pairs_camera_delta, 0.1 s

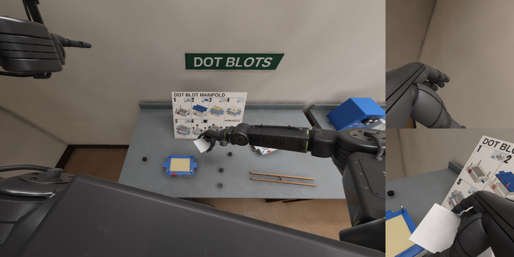R 55 79 639, -45 70 55, -53 -71 47, 45, tips 14 2 104, 13 82 105, 5 36 59, -8 35 52, -18 34 46. L -338 -229 355, 11 -49 86, 99 6 -9, 81, tips 13 10 103, 18 -89 104, 3 -90 105, -11 -90 102, -24 -88 86. Base. Camera 748, 0 -55 -83

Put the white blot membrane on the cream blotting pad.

R: position x=-19 y=-24 z=-53 rotation rx=+0.4 ry=+3.8 rz=+4.7 grip=-15 thumb thumb_x=+0 thumb_y=+4 thumb_z=+0 index index_x=+0 index_y=-4 index_z=+1 middle middle_x=+0 middle_y=+0 middle_z=+0 ring ring_x=+0 ring_y=+0 ring_z=+0 little little_x=+0 little_y=+0 little_z=+0 | L: position x=+0 y=+0 z=+0 | base forward=+0 left=+0 turn_left=+0.0
